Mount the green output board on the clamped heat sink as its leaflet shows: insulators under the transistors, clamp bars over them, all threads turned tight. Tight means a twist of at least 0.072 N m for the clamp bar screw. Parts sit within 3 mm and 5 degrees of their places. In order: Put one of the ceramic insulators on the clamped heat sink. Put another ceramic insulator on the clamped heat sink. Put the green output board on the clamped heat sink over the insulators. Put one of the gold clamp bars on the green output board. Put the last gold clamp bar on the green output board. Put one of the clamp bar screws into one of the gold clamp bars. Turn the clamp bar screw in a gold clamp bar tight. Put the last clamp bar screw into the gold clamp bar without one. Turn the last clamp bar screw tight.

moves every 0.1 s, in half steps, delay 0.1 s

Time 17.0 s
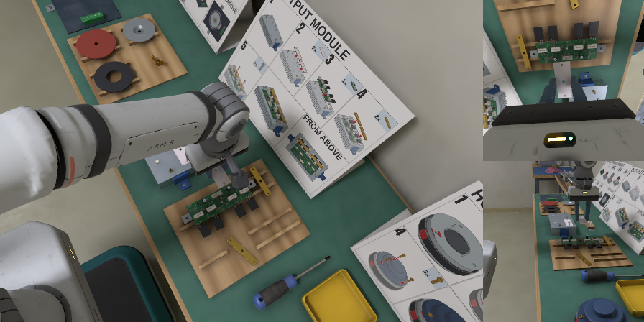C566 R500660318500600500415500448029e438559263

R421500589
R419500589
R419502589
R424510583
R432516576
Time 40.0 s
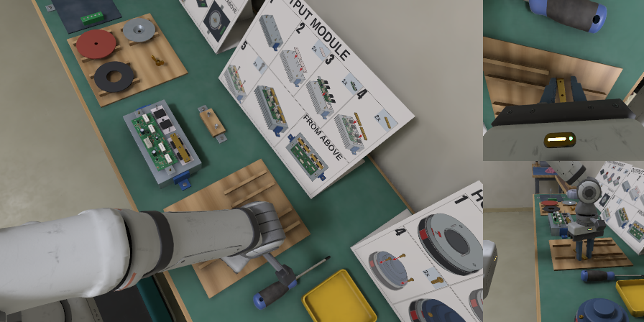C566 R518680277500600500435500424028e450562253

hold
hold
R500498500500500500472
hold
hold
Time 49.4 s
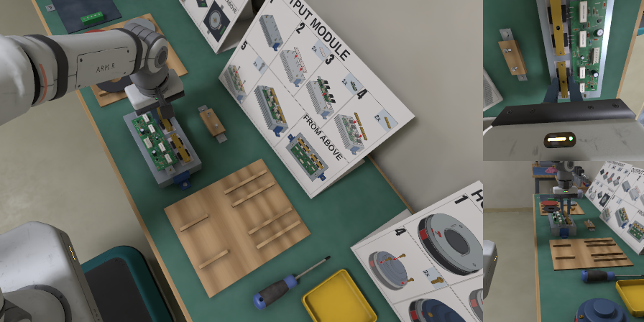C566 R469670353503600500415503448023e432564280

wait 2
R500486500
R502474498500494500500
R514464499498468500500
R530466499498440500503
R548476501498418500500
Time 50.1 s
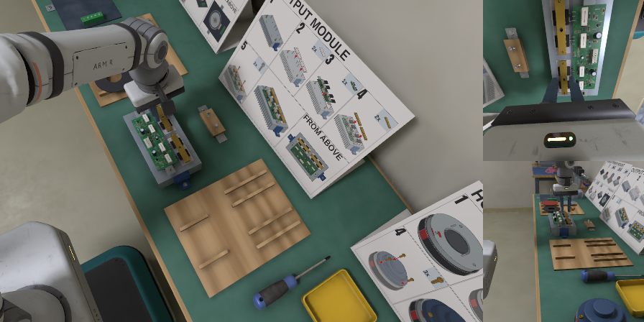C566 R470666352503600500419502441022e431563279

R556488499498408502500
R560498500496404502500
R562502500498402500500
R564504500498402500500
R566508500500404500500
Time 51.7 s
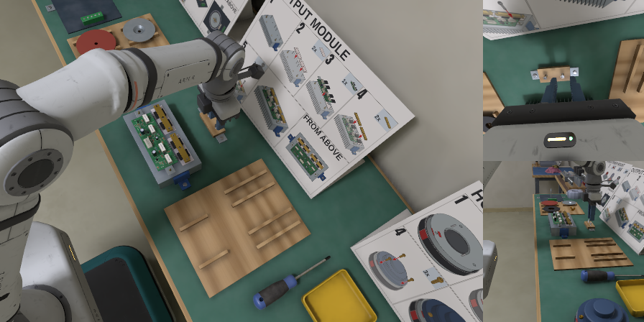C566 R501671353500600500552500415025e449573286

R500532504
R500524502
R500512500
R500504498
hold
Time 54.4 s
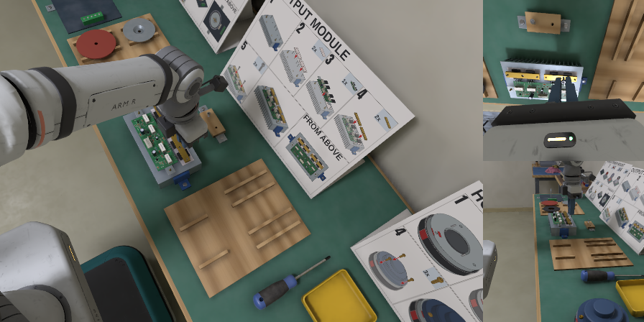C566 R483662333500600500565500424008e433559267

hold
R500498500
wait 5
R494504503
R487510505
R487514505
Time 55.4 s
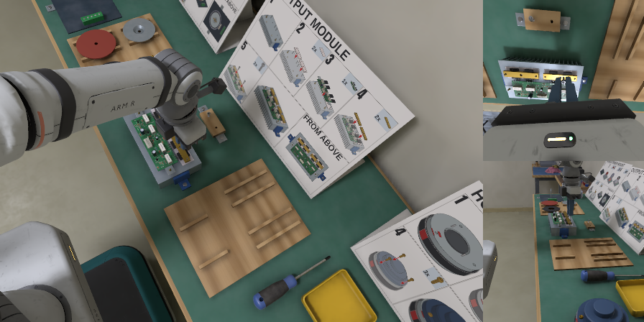C566 R482663333499600500565500424008e433559267

R492516503
R496516502
R498516502
R500516500
R500516500
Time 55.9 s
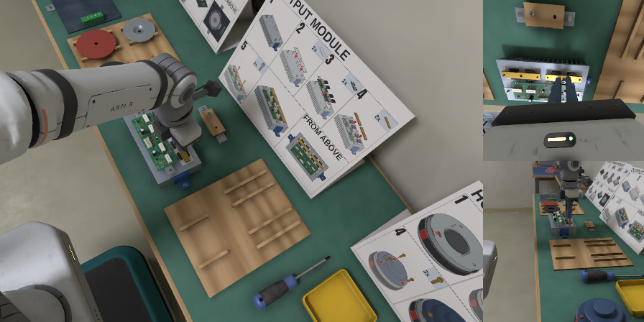C566 R480667333499600500565500424008e433560269

R502510500
R500504500
hold
hold
R500504500500546500500
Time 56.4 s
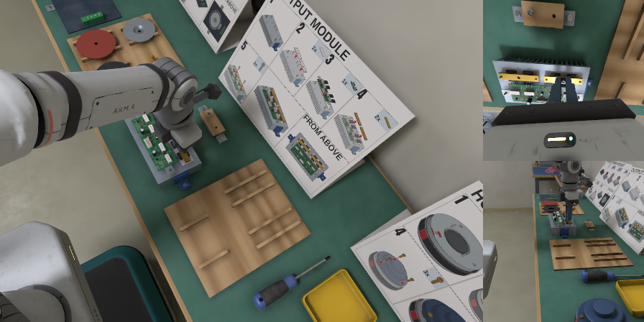C566 R481668333499600500565500424008e434560270

R500504500500592500500
R500504500500616500500
R500504500500618500500
R500504500500620500500
R500504502500620500500
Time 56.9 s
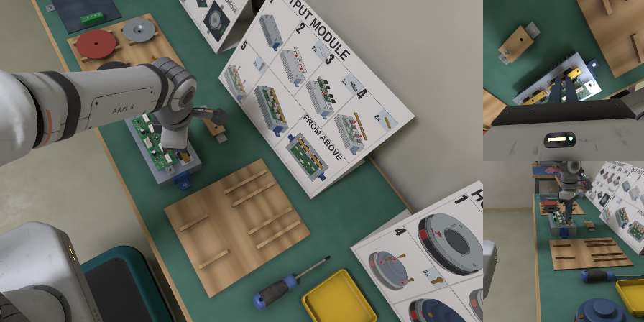C566 R481668333500600500490500401008e434560270

R500504502500620502500
R500504502502620502500
R500504502502620500500
R500504502502620500500
R500504502502620500500
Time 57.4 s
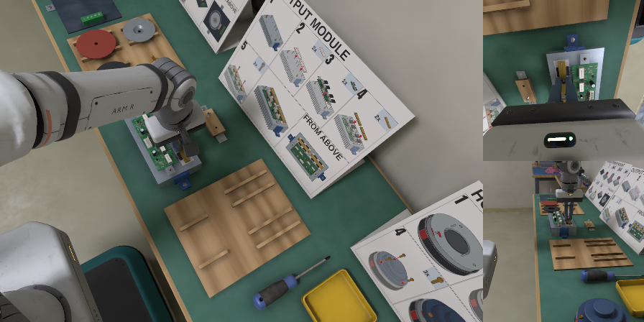C566 R481668333500600500409500459008e434560270

R500504502502620502500
R500504502500620502500
R500504502500620502500
R500504502502620500500
R500504502502620500500
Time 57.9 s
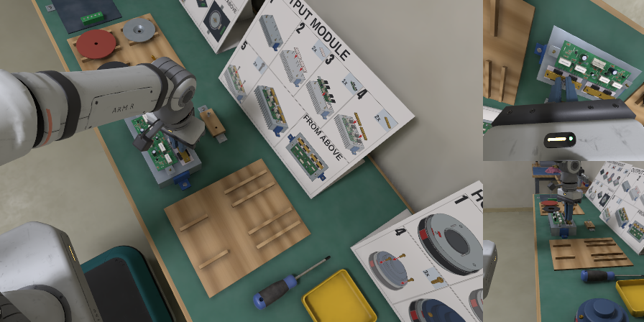C566 R481668333500600500418500558008e434560270

R500504502502620500500
R500504502502620502500
R500502500502620502500
R500502500502620502500
R500502500502620500500
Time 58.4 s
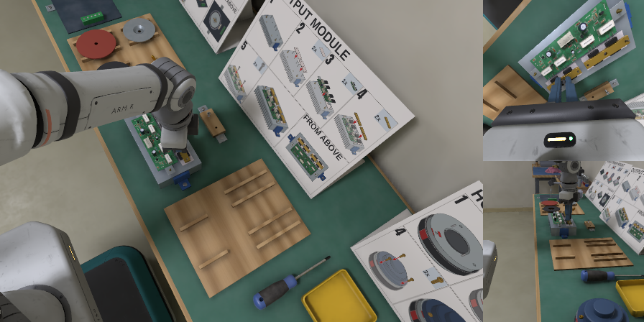C566 R480668333500600500509500600008e434560270

R500502500500620500500
R500502500500620502500
R500502500502620502500
R500502500502620500500
R500502500500620500500
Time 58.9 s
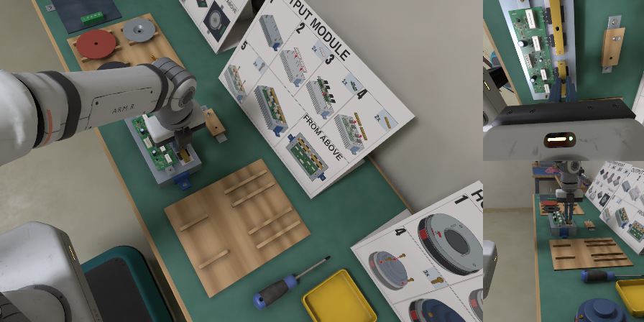C566 R481668333500600500591500542008e434560270

R500502500500618500500
R500502500500610500500
R500502500500572500500
R500502500500530500500
hold
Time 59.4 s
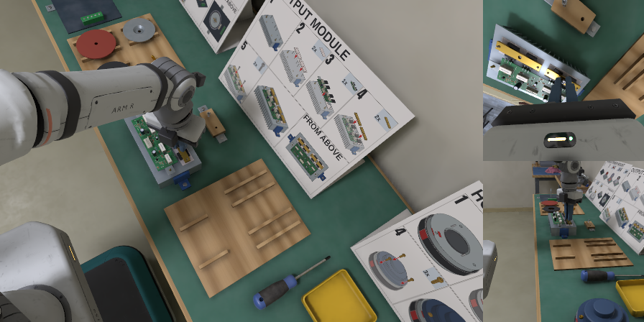C566 R481668333500600500592499461008e434560270

hold
R498502500500500500510
R498502500500500500505
hold
hold
hold
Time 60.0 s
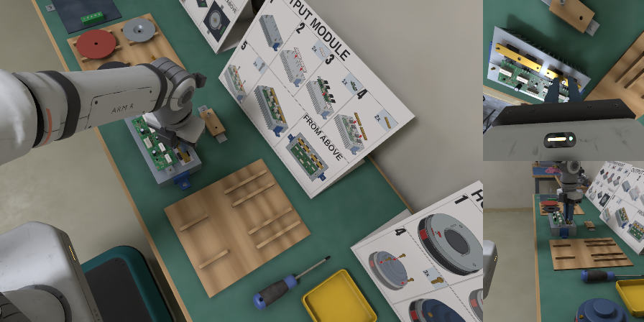C566 R480669333500600500591499460013e434560270

hold
R500500498500492500500
R500500498500454500500
R500498500500412500500
R500498500500386500500
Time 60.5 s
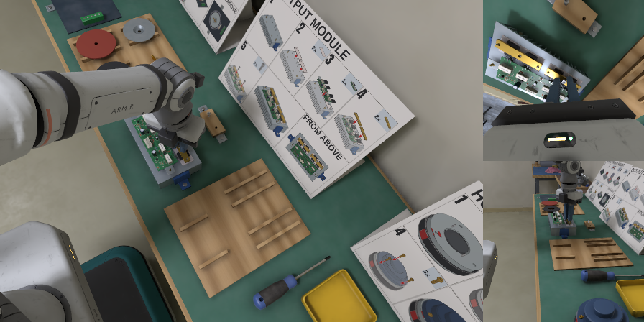C566 R480669333500600500596500471013e434560270

R500498500500382500500
R500500500500380500500
R500500500500382500500
R500500500498382500500
R500500500498382498500
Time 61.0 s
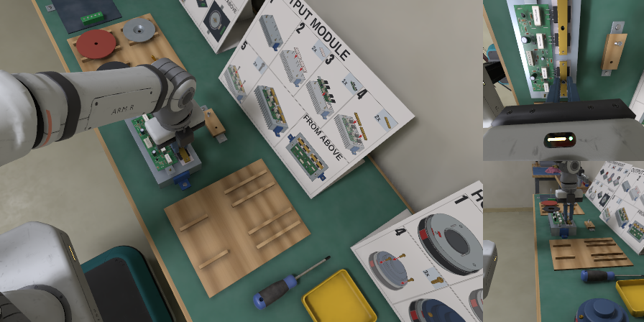C566 R480669333500600500575500566013e434560270

R500500500500380498500
R500500500500380500500
R500500500500382500500
R500500500498382500500
R500500500498382498500
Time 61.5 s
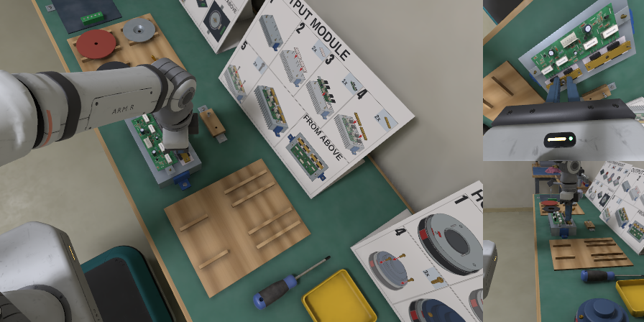C566 R481669333500600500480500598013e434560270

R500498500500382498500
R500500500500382500500
R500500498498380500500
R500500500498380500500
R500500500500382500500
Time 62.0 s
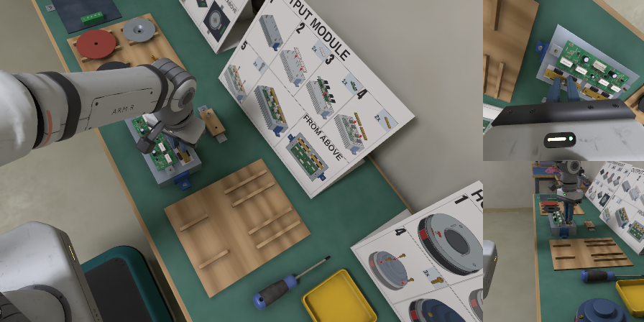C566 R481669333500600500405500533013e434560270

R500498500500382500500
R500500500500382498500
R500500500500382498500
R500500500500382498500
R500500500500380500500
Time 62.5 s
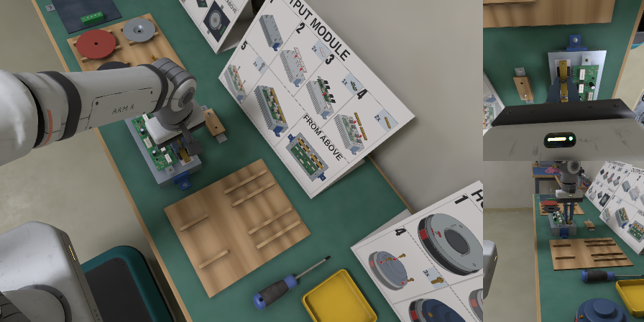C566 R481669333500600500424500435013e434560270

R498500500498380500500
R500500500498382498500
R500500500500382498500
R500498500500382500500
R500498498500388500487
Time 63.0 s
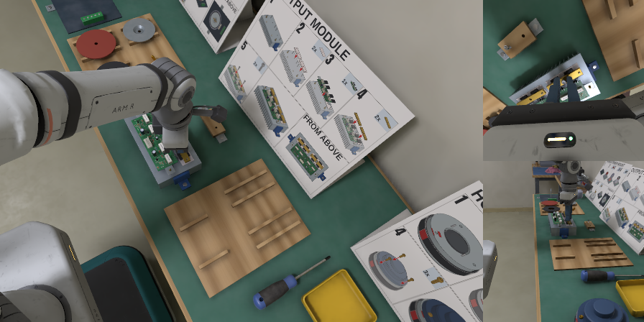C566 R480669333500600500518500402013e434560270

R500500500500428500500
R500500500500470500500
hold
R500500500500508500500
R500500500500548500500
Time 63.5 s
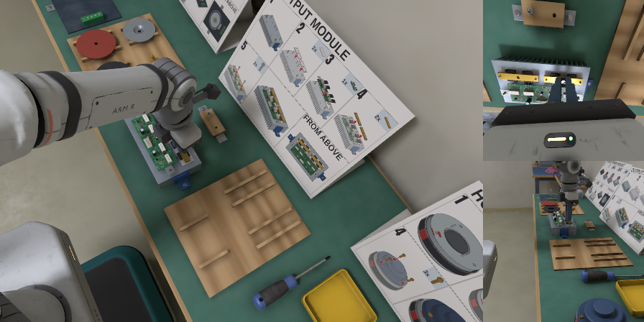C566 R481669333500600500566500425008e434560270

R500500500500590500500
R500500500502612500500
R500500500502618500500
R500500500500618500500
R500500500500618502500
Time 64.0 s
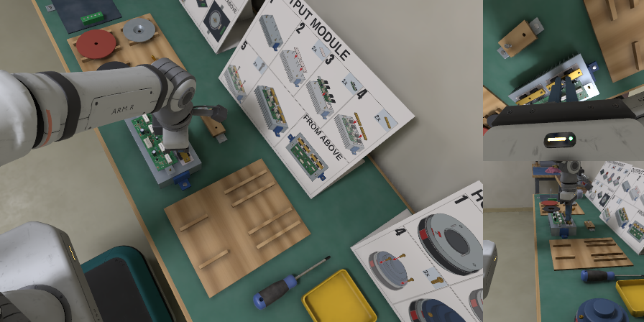C566 R481669333500600500500500400008e434560270

R500500500502618502500
R500500500502620500500
R500500500500620500500
R500500500500618502500
R500500500500618502500
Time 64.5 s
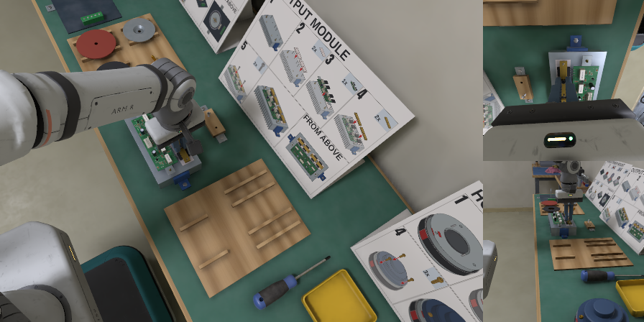C566 R481669333500600500413500450008e434560270

R500500500500618502500
R500500500500618500500
R500500500502620500500
R500500500502620500500
R500500500502618502500
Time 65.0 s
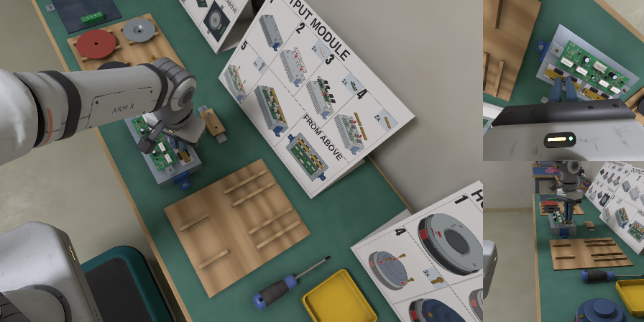C566 R481669333500600500413500550008e434560270

R500500500502618502500
R500500500502618502500
R500500500500618500500
R500500500500618500500
R500500500502620500500
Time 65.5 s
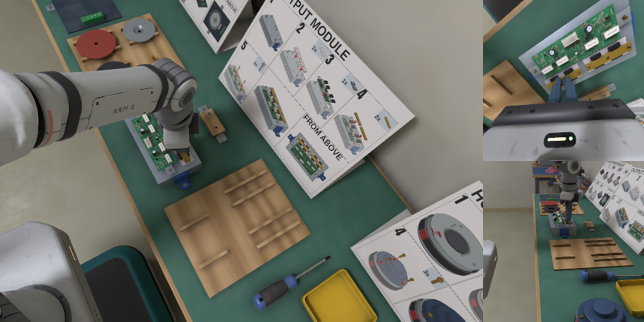C566 R481669333500600500499500600008e434560270

R500500500502620500500
R500500500502618502500
R500500500502618502500
R500500500500618500500
R500500500500618500500
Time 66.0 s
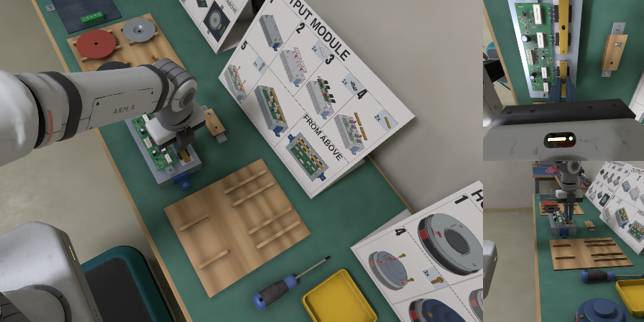C566 R481669333500600500586500551008e434560270

R500500500500618500500
R500500500502612500500
R500500500500574500500
hold
hold
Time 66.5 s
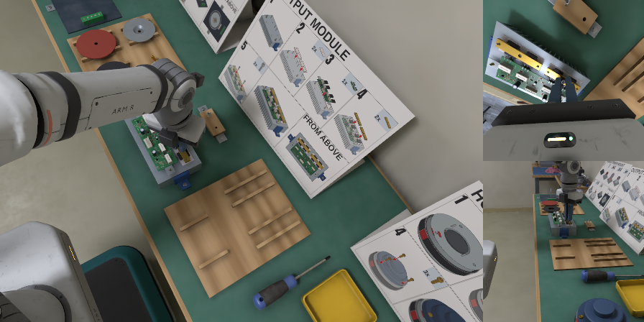C566 R481669333500600500592500462008e434560270

hold
R500500500500500500510
R500500500500500500505
hold
hold
R500498500500476500500
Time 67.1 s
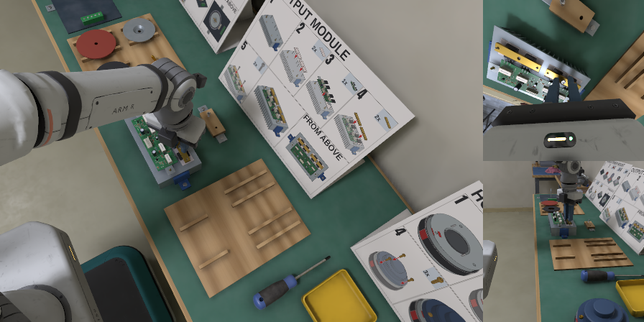C566 R481669333500600500592500460013e434560270

R500498500500432500500
R500498500500396500500
R500500500500382500500
R500500500500380500500
R500500500500382500500
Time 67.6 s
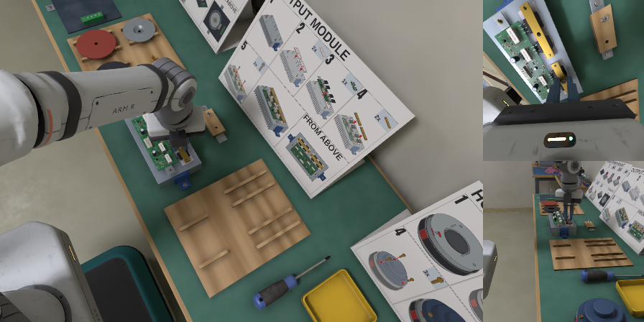C566 R481669333500600500595500530013e434560270

R500500500500382498500
R500500500500382498500
R498500500498380500500
R500498500498382500500
R500500500500382500500
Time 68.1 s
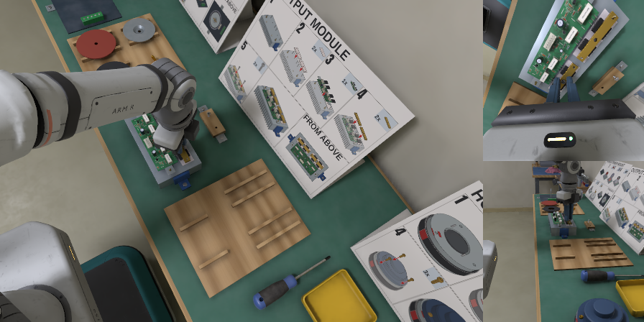C566 R481669333500600500521500598013e434560270

R500498498500382500500
R500500498500380498500
R500500500500382498500
R500500500498382500500
R500500500498382500500
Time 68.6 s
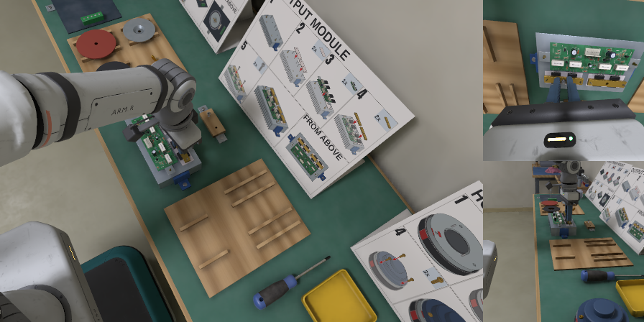C566 R481669333500600500427500568013e434560269

R500500500500380500500
R498500500500382498500
R500498500500382498500
R500500500498382498500
R500500500500380500500
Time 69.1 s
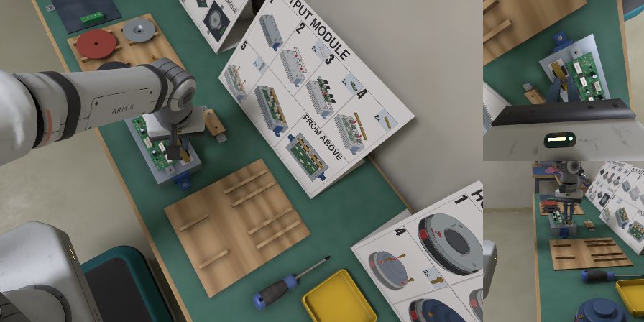C566 R481669333500600500404500471013e434560270

R500500500500380500500
R500500500500382500500
R500500500498382498500
R500500500500382498500
R500500500500382498500
